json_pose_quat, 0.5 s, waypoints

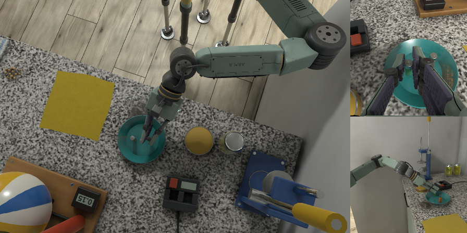R 582 -500 73, 47 -66 -59, -81 -58 0, 12. Camera 695 -464 896, -16 7 -98, 43 90 -1
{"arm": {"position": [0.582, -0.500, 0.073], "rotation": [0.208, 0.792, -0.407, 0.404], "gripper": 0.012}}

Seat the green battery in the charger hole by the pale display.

{"arm": {"position": [0.674, -0.488, 0.127], "rotation": [0.181, 0.818, -0.356, 0.414], "gripper": 0.000}}
